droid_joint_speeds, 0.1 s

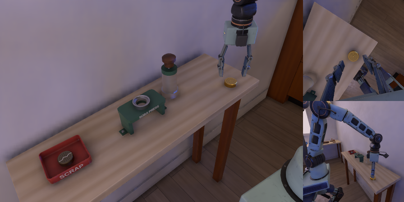R joints 47 23 33 106 -15 55 -151, 459 -152 69, -1 0 -100, -58 -81 0, 70. Torso joints 229. Base. Camera -41 432 597, 67 -32 -67, -49 -87 -8

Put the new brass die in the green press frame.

[0.00, 0.00, 0.00, 0.00, 0.00, 0.00, 0.00, 0.49, 0.000, 0.000, 0.000, 0.00]
